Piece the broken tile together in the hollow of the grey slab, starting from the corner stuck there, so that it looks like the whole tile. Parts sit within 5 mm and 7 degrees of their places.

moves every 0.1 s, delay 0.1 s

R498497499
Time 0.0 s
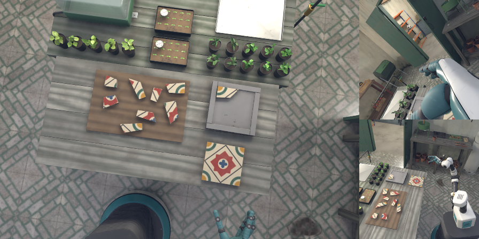C584 R543690195503521598600502497096t515488623i521606624m504606625r487607622l472604602e532741102

Rm500498500
Ri498500500m500481499r500489501l500498501
Ri496500500m500456485r500458494l502476507
Ri495500500m502445462r502437467l506446496
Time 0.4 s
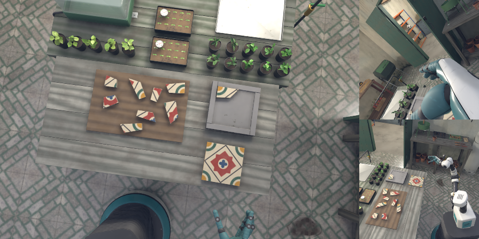C584 R543690195503521598600502497096t515488623i520606624m504594625r487599622l472602603e532741102

Rm502459456r503450448l507439468
Ri498500500m502483469l505462455
Rl501489465
Rm500499494l500500486
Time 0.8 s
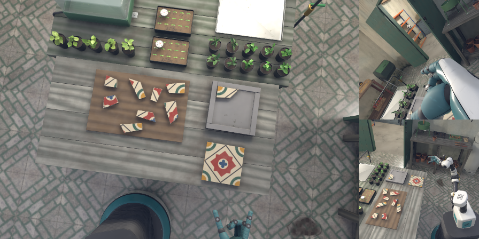C584 R543690195503521598600502497071t515488623i516605624m506544579r490540572l479537570e532741102

Rm500500496r500501495l501500495
R499495498l501501497e502503504
R499489497501500500500l500501497e502498503
R500481495r500500499l500501499e503490502
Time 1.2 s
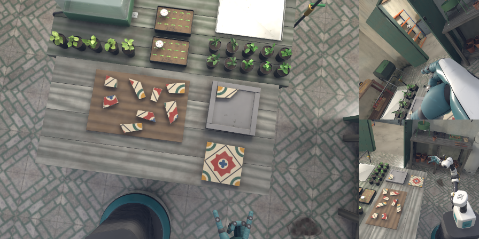C584 R543689195503521598600502497072t515488623i515605624m506544575r490541567l479538561e532741102

R499475495e503481499
R499470496e501470493
R498467499e498460486
R498469499e500466491
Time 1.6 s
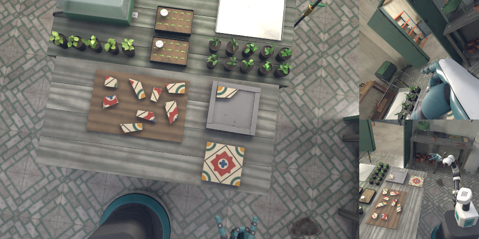C584 R543678193503520598600502497072t515488623i515606624m506544575r490540566l479539560e531726096

R498472500e502473496
R499474501e503475498
R499474501e502474497
R498474500e502473496
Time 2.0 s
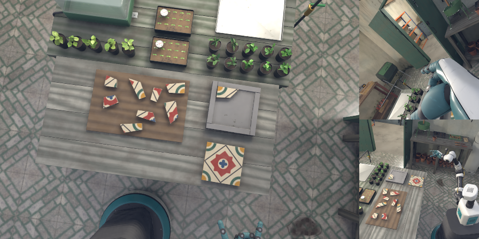C584 R544669193503520598600502497072t515488623i515606624m506544575r490540566l479539560e531716094

R498475500e502475497
R498475501e501474497
R498476501e502476498
R498476501e501475498
